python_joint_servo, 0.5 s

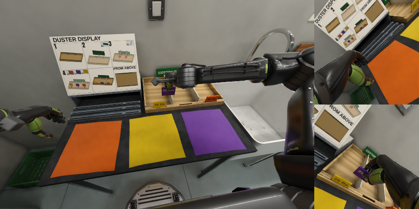R joints 110 41 -112 116 46 -64 88, 542 -131 143, 24 1 -97, 97 3 24, 2, tips 15 44 122, 20 62 125, 3 60 123, -12 65 122, -27 67 109. L joints 72 97 -64 132 80 -61 29, 373 345 142, 0 0 -100, -98 20 -1, 50, tips 15 -14 125, 21 -79 125, 4 -79 125, -12 -80 122, -27 -82 109. Torso joints 398. Base. Head -8 47. Camera 101 -10 509, 68 -10 -73, -14 -99 0
right.servo_j([1.920, 0.717, -1.963, 2.019, 0.811, -1.123, 1.542])
right.gripper.move(0.002)
right.move_thumb(0.015, 0.044, 0.122)
right.move_index(0.020, 0.062, 0.125)
right.move_middle(0.003, 0.060, 0.123)
right.move_ring(-0.012, 0.065, 0.122)
right.move_little(-0.027, 0.067, 0.109)
left.servo_j([1.258, 1.689, -1.121, 2.310, 1.393, -1.062, 0.504])
left.gripper.move(0.050)
left.move_thumb(0.015, -0.014, 0.125)
left.move_index(0.021, -0.079, 0.125)
left.move_middle(0.004, -0.079, 0.125)
left.move_ring(-0.012, -0.080, 0.122)
left.move_little(-0.027, -0.082, 0.109)
torso.move(0.398)
base.move(0.000, 0.000, 0.000)
head.move(-0.140, 0.819)

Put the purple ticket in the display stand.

right.servo_j([1.959, 1.063, -2.043, 2.124, 0.765, -0.980, 1.353])
right.gripper.move(0.000)
right.move_thumb(0.015, 0.050, 0.120)
right.move_index(0.020, 0.059, 0.124)
right.move_middle(0.004, 0.056, 0.121)
right.move_ring(-0.013, 0.065, 0.122)
left.servo_j([1.256, 1.688, -1.123, 2.307, 1.392, -1.060, 0.503])
left.move_little(-0.027, -0.081, 0.109)
